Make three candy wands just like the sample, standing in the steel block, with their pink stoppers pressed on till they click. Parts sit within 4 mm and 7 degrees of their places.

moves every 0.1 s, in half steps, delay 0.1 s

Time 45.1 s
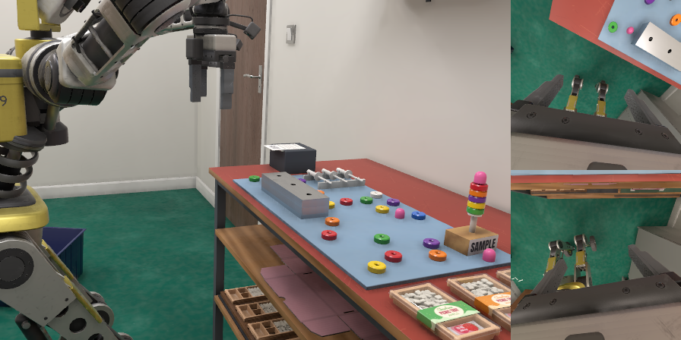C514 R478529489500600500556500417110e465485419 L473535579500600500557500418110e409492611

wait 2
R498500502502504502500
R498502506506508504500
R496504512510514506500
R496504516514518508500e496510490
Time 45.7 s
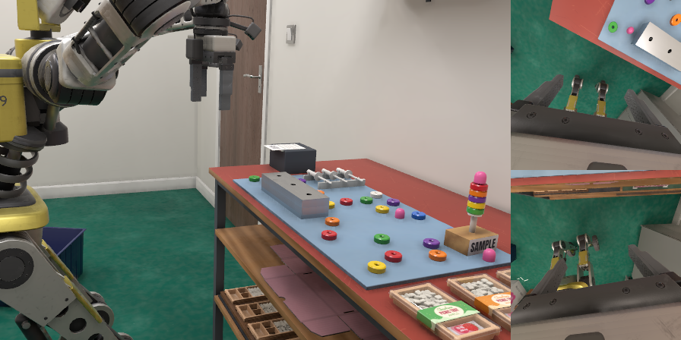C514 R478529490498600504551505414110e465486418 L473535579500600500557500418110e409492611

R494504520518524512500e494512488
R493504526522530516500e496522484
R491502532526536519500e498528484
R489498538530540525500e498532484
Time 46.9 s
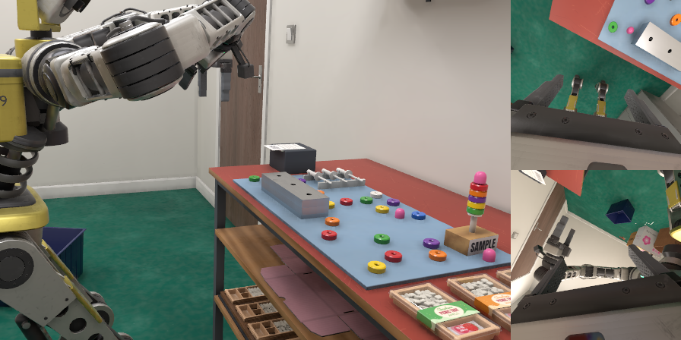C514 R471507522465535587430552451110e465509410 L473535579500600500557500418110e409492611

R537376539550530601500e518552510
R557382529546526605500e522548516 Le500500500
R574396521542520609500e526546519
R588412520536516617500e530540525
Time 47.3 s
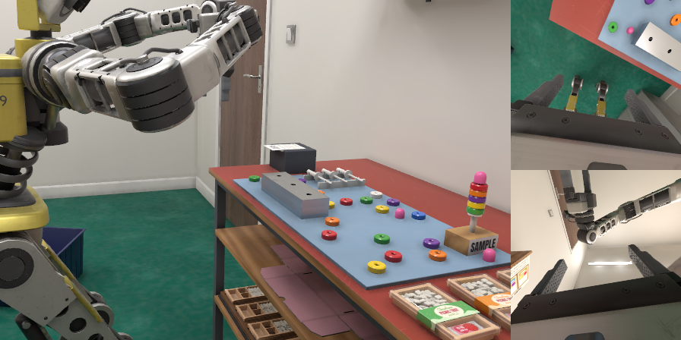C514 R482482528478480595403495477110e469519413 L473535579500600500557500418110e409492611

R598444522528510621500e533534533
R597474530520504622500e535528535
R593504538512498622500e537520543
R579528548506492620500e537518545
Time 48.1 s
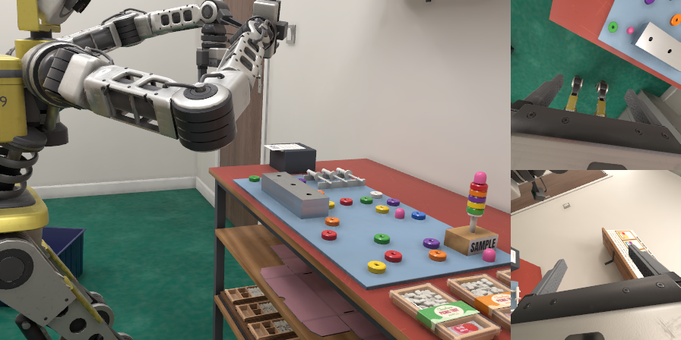C514 R513487548528481594526407474110e484526431 L473535579500600500557500418110e409492611

R495580566484482612500e529490551
R481590566474486613500e529476553
R471600559462492605500e527464551
R467604541452500587500e523456550
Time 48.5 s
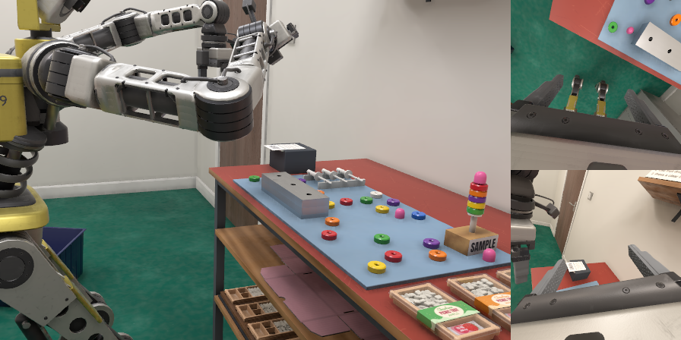C514 R510507562518520596589455493110e490522442 L473535579500600500557500418110e409492611

R470600517445506569500e517450542 Le500500500
R474592495441512553500e511446536
R480582476441516543500e507446530
R485568464443518535500e503444526
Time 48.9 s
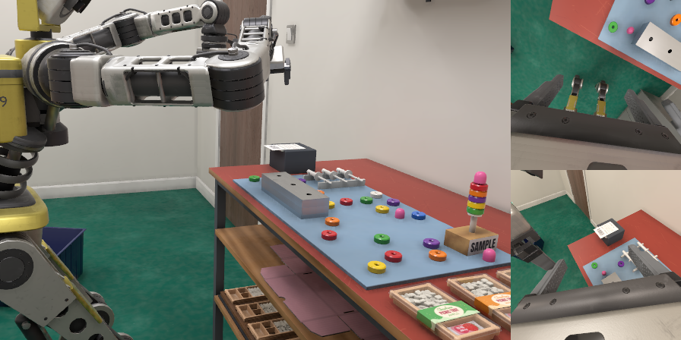C514 R504527562507563577600495495110e493511450 L473535579500600500557500418110e409492611

R491556452445522529500e501448526
R495544446448524525500e496448522
R497532442450526521500e494450520
R499522438454526515500e492454516
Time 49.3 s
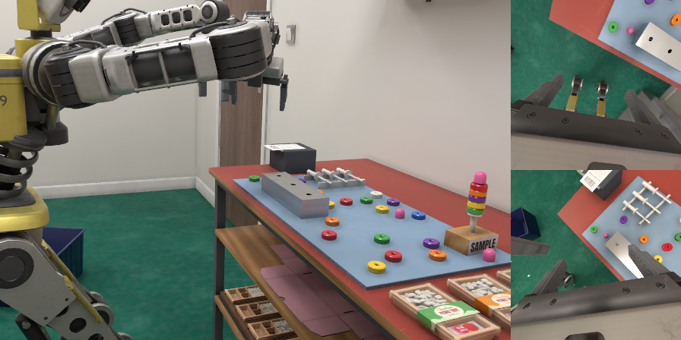C514 R502537551503589546597509476110e492500455 L473535579500600500557500418110e409492611

R501512438458526513500e490456512
R501504442462524511500e488458510
R501498446466524509500e488462510
R501494450470522505500e488466506
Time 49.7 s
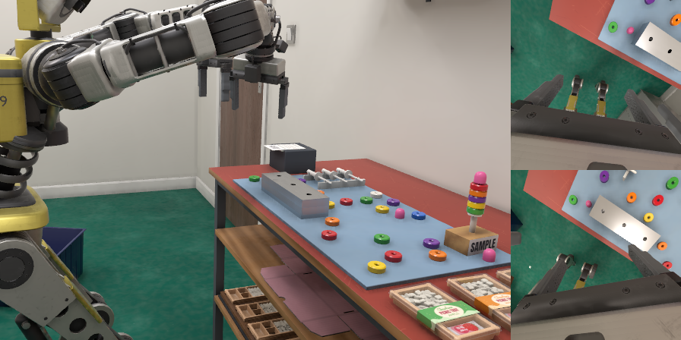C514 R502538538501598519589507456110e490491457 L473535579500600500557500418110e409492611

R501492456476520504500e490472504
R501492464480516502500e492478504
R501492472484512502500e492480504
R502494480488510502500
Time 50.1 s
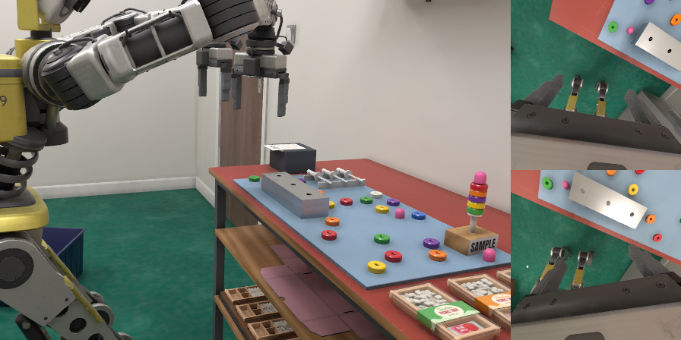C514 R503536530500600504583502444110e488486457 L473535579500600500557500417110e409492611

R500496486492506500500
hold
hold
R500500500
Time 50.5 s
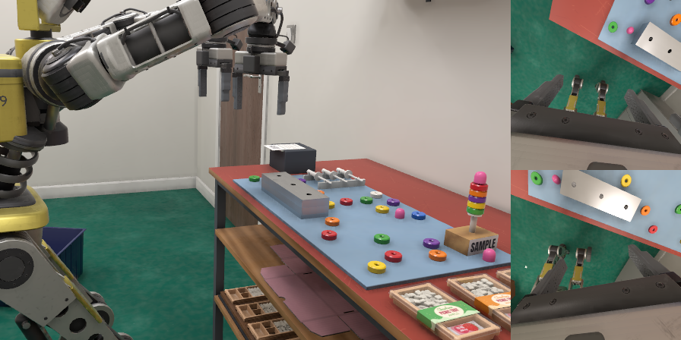C514 R503536528500600500581500442110e487485458 L473535579500600500557500418110e409492611

B500500497
B500500489
B500500477
B500500466
R502500498 L502500498 B500500455
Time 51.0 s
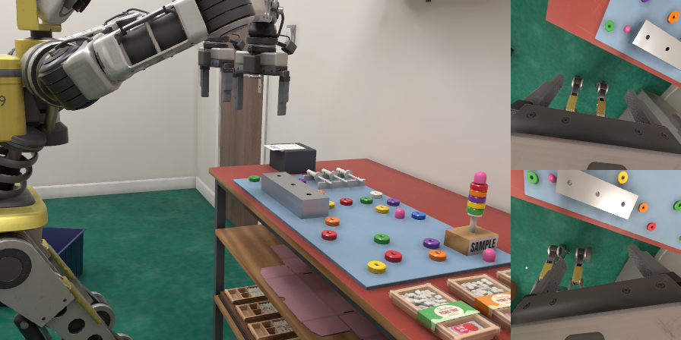C514 R503536522500600500579500438110e484485451 L476535575500600500553500415110e415492609

B500500446
R500500498 L500500498 B500500438
L500500498 B500500432
R500500498500502500500 B500500427
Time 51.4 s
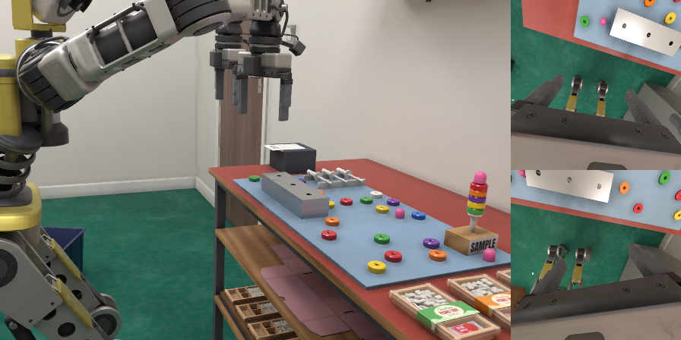C514 R504536501500600500567500426110e472485433 L486535557500600500538500407110e433492601

B500500423
B500500421
B500500422
B500500424
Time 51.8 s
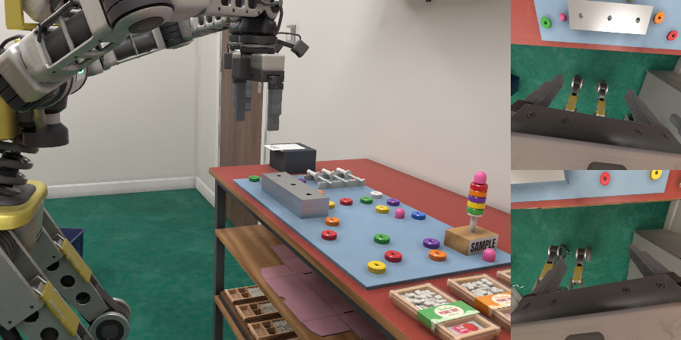C514 R499536472500600500547500412110e451485413 L494535531500600500515500401110e453492586

B500500427
B500500432
B500500439
B500500447
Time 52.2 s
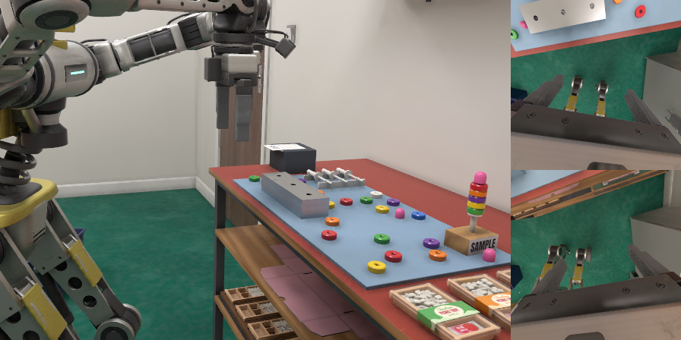C514 R488536447500600500527500404110e430485400 L496535506500600500494500400110e467492569

R500500502 B500500457
B500500467
L500500502 B500500478
R500500502 B500500489
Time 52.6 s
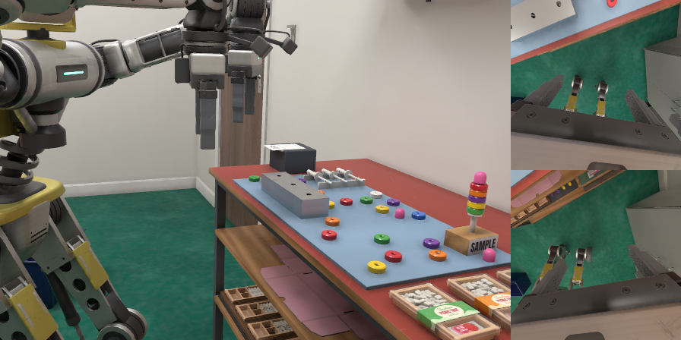C514 R480536435500600500516500401110e419485396 L495535492500600500482500402110e473492559

R502500502500498500500 L500500504 B504500497
B515500500
B528500501
B541500500
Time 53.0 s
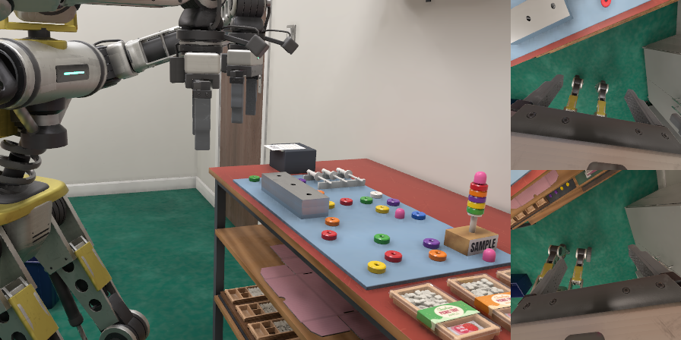C514 R483536433501600500515500401110e424485395 L498535491500600500480500402110e479492558

L504502498 B551500499
B558500499
B562500500
B563500500
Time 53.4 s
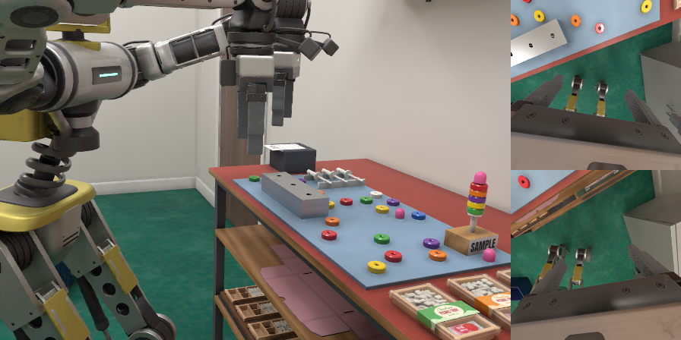C514 R505536429500600500515500401110e448485390 L521535486500600500480500402110e503492553

B561500500
B555500500
B547500500
B537500500
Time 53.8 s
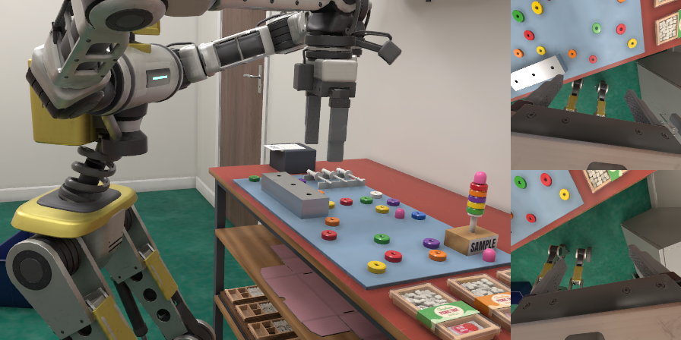C514 R531536424500600500515500401110e471485385 L546535481500600500481500402110e526492549

B524500500
B511500500
B502500505
B499500515
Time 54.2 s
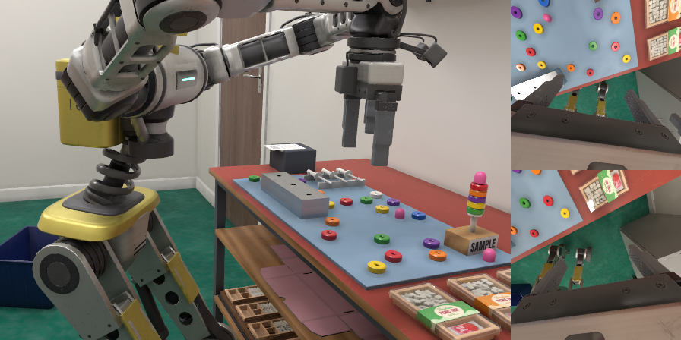C514 R539536422500600500515500401110e479485384 L555535479500600500481500402110e533492548

B499500529
R502500502 L502500504 B500500541
B501500552
R500500504 L500500502 B501500562
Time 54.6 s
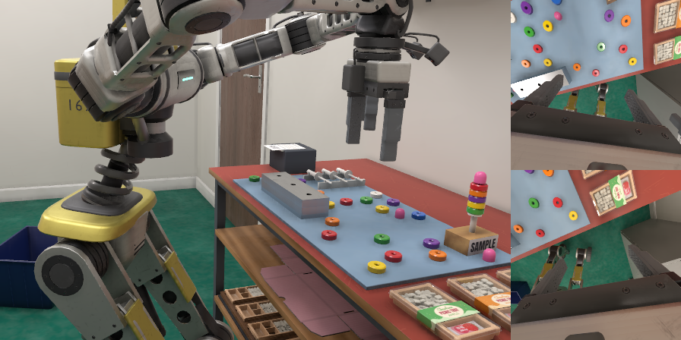C514 R546536432500600500525500403110e491485389 L555535491500600500490500400110e526492558

B500500569
R500500502 B500500573
L500500502 B500500576
B500500576
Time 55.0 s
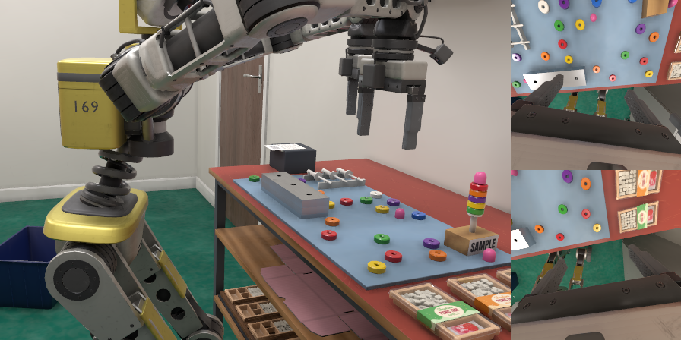C514 R557536456500600500544500410110e513485403 L554535515500600500511500401110e511492576

B500500574
B500500569
B500500562
B500500553
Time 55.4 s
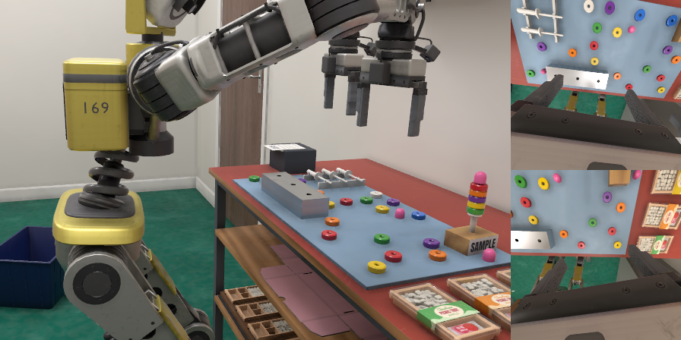C514 R563536483500600500563500422110e531485421 L547535540500600500532500405110e493492589

L500500498 B500500543
B500500531
R500500498 B500500518
L500500498
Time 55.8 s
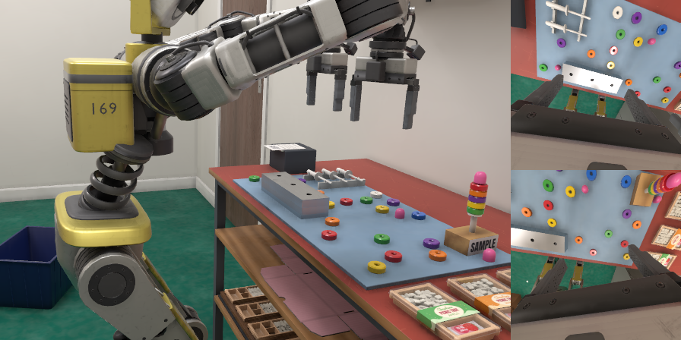C514 R564536497500600500572500430110e538485430 L542535552500600500543500410110e483492594

R500500496 L502500496
hold
L500500500
hold
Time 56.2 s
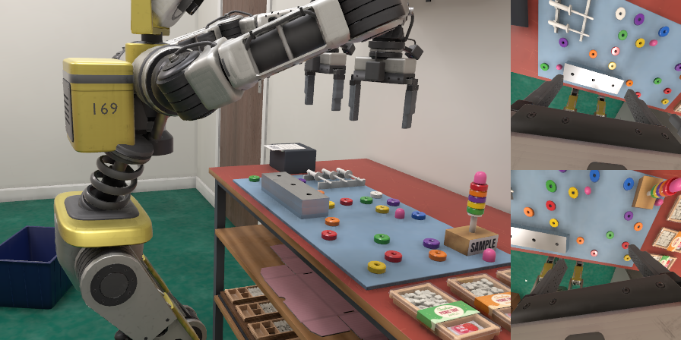C514 R564536497500600500572500430110e538485430 L542535552500600500544500410110e484492594

hold
hold
L500506504502506504460
L500514508502514506460
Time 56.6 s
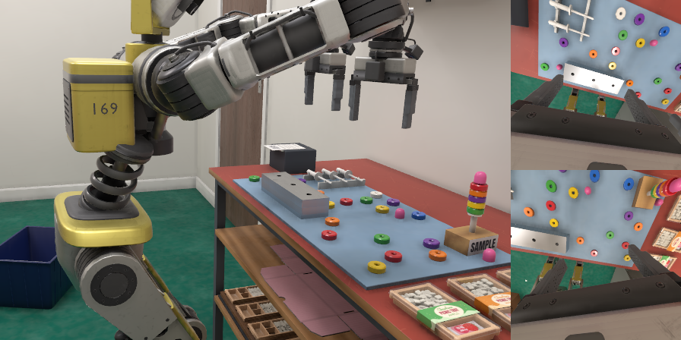C514 R564536497500600500572500430110e538485430 L541536553499600501542501409108e484492593

L502524514504522510460
L504530518504528512460
L504532518504532514460
L502532520506532516484
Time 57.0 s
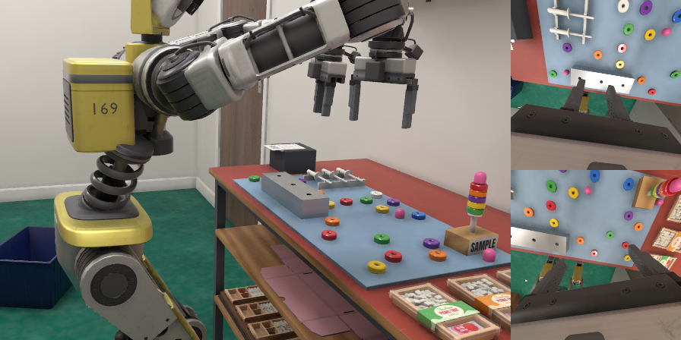C514 R564536497500600500572500430110e538485430 L542541556491600504523506403028e486496592

L502532520506532516500
L504532520506532514500
L504534520506532514500
L504532522506532516500
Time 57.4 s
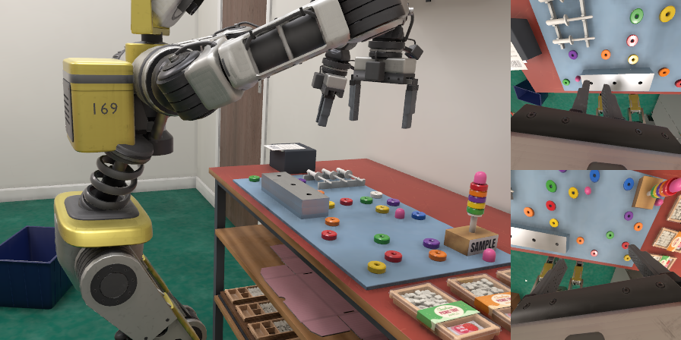C514 R564536497500600500572500430110e538485430 L543549561482598512498512401022e490500588

L502532522506534516500e512510482
L504532522506534514500e512502480
L504530522506532514500e512500478
L506530522506532514500e510506480
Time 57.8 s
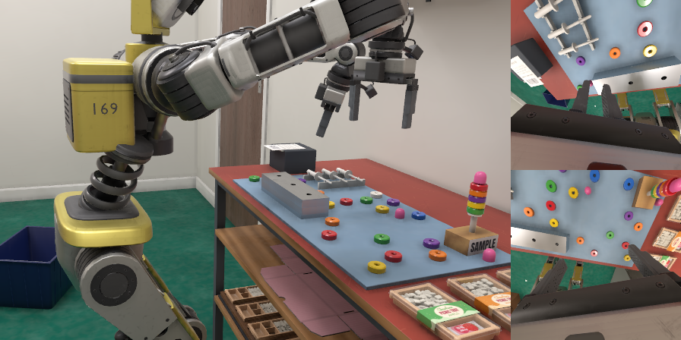C514 R564536497500600500572500430110e538485430 L544556566475594522472515405022e492501584

L506532520506532514500
L506532522506532514500
L504532522506532516500
L504532522506534516500
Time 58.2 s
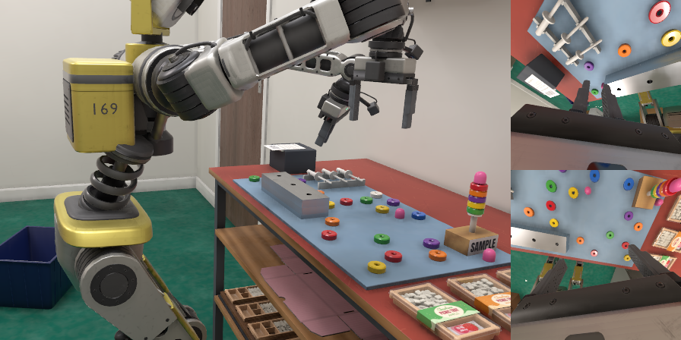C514 R564536497500600500572500430110e538485430 L545562570471590533449514415022e495505580

L506532522506534514500
L508532522506532514500
L508532522506532514500
L506532522506532514500
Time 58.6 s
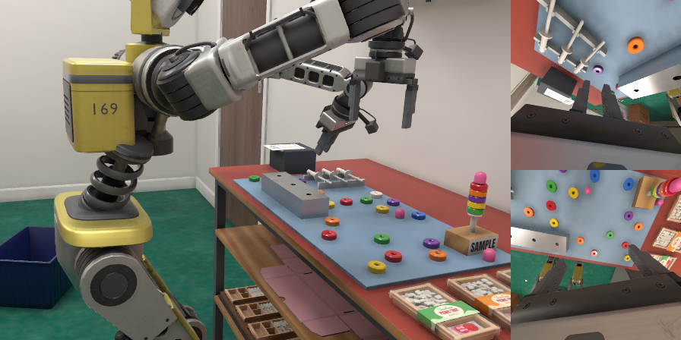C514 R564536497500600500572500430110e538485430 L546569575471585544428511431022e496510577

L506530522506532514500
L508530520506532516500
L508530520506532514500
L508528520504530512500
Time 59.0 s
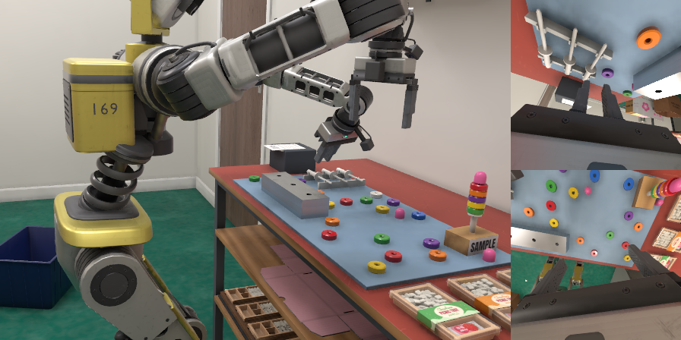C514 R564536497500600500572500430110e538485430 L548576579473579555413504451022e497514574

L506522516504524510500e504506492
L504516510502516508500
L502508504502508504500
hold
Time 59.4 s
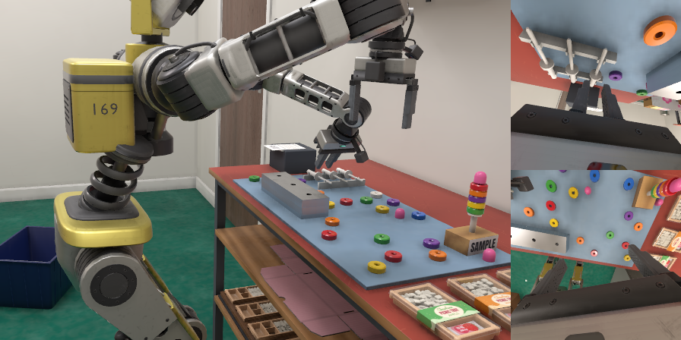C514 R564536497500600500572500430110e538485430 L549580582476577559407500463022e498516573

hold
hold
L500520500
L500538502
L500540500498502500500
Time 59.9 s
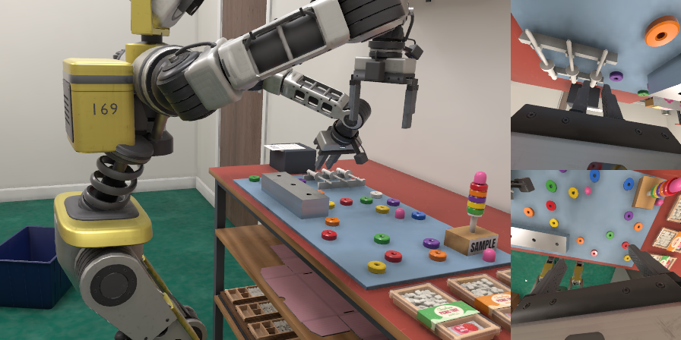C514 R564536497500600500572500430110e538485430 L549583582476577560407500463022e498518573

L500530500
L500520500500500500500
L500514500
hold
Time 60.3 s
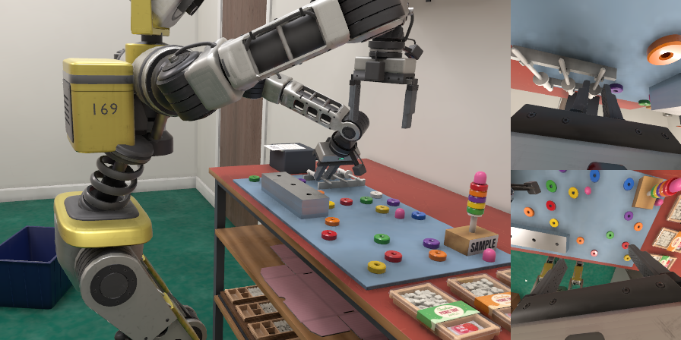C514 R564536497500600500572500430110e538485430 L549588582476577559407500463022e498522572

L500502500
hold
hold
R500500500500500500460 L500500500500500500478
R500500500500500500460
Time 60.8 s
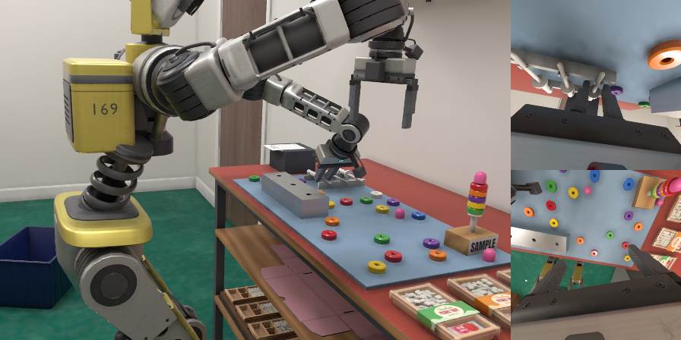C514 R564536497500600500572500430109e538485430 L549589582476577559407500463020e498522572

R500500500500500500460
R500500500500500500474
hold
hold
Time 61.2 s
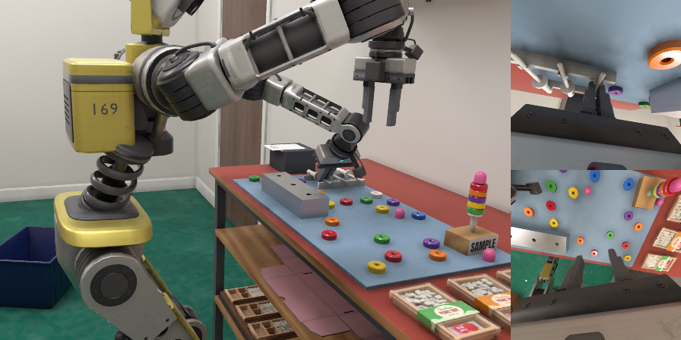C514 R564536497500600500572500430044e538485430 L549589582476577559407500463004e498522572

R500504498 L500490498498500498500
R500512496 L500476498494500496500
R502522492 L500466494486500494500
R504532490 L498464488476500492500
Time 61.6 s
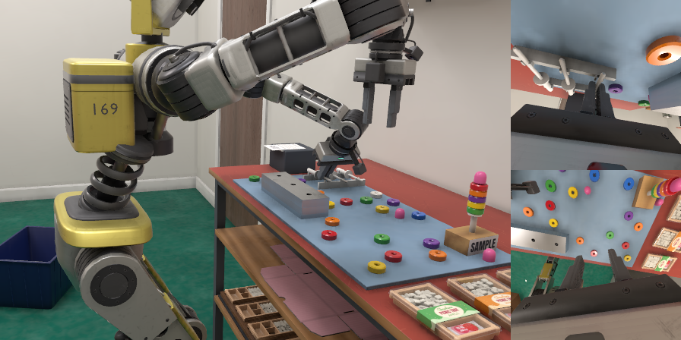C514 R564538497500600500572500430044e538486429 L549586582478579557407500463004e497518576

R504538488 L496464478470500489500
R502540488 L493466470468500487500e477462552
R502540488 L491468462466500489500e475466546
R502540486 L489472458466500489500
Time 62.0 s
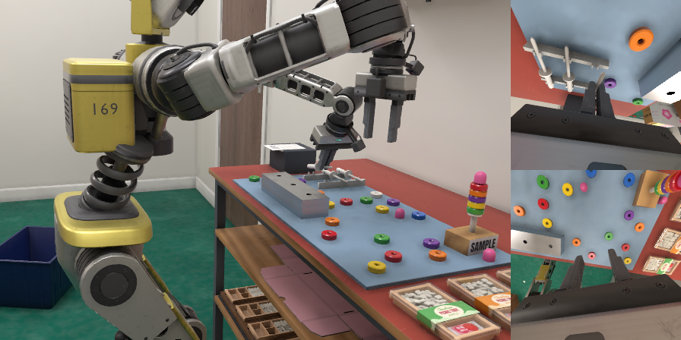C514 R564546494500600500572500430044e539490426 L548578576486591538407500464004e492510587

R504540486 L489476456466500487500
R504540488 L489478454466498487500
R502540488500498500500 L487480454466500489500
R502540486e500510492 L487480452466500489500
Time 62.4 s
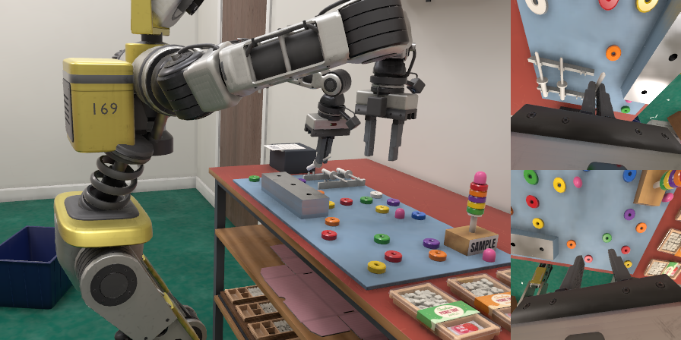C514 R565555492500600500572500431044e540494424 L546573567495599514407500463004e486508596

R504540486 L487480452466500487500
R504540488 L487478452466500487500
R504542488 L487478454466500487500
R504540486 L489478454466500487500
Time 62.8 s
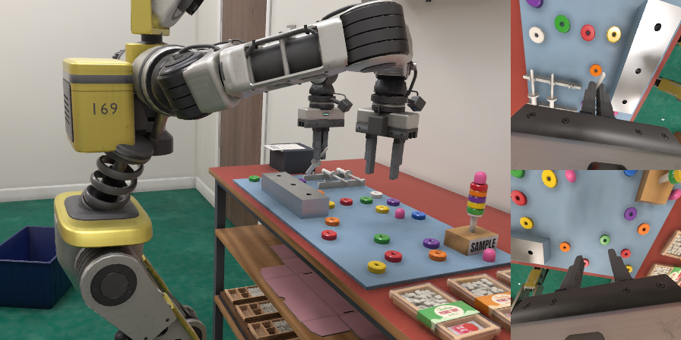C514 R566564489500600500572500431044e540497422 L543568556505599488407500463004e480510604

R502540486 L489478452466500489500
R502540488 L487476452468500489500e474514525
R504540488 L487476452468500487500e471514527
R504540486 L487474454466500487500e474520523
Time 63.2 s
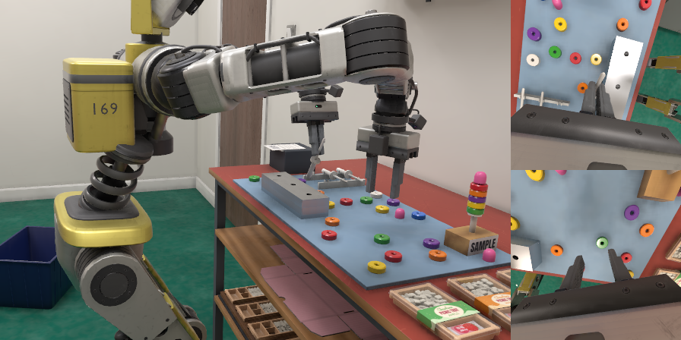C514 R566572486500600500572500431044e540501421 L540563546514592465407500463004e474514610

R502540486 L487476452466500487500
R502538488 L487476452466500487500
R502532490500498500500 L487480452466500487500
R502524492 L487488456468500489500
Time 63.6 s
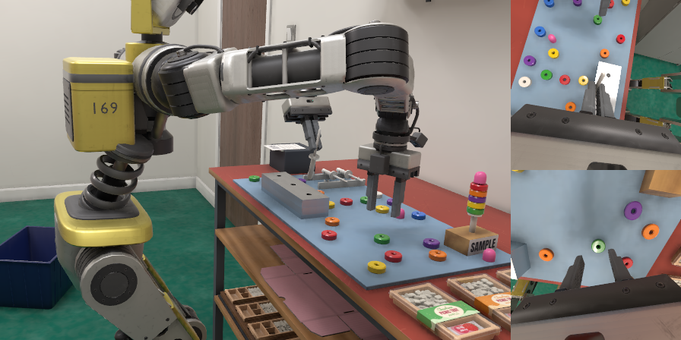C514 R567581483500600500572500431044e540504420 L537558536523579443407500463004e469520614

R502514494 L489500464472500491500
R502506498 L494508478480500490500
L498510490488500494500
L500506498494500498500
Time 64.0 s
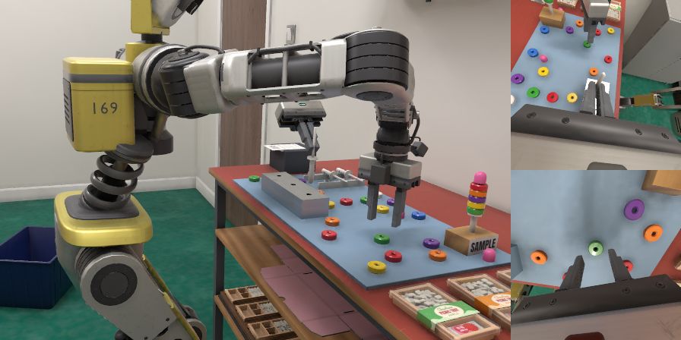C514 R567583482500600500573500432044e540505420 L536558529528565430407500463004e465527615

L500502500
hold
hold
L494504478
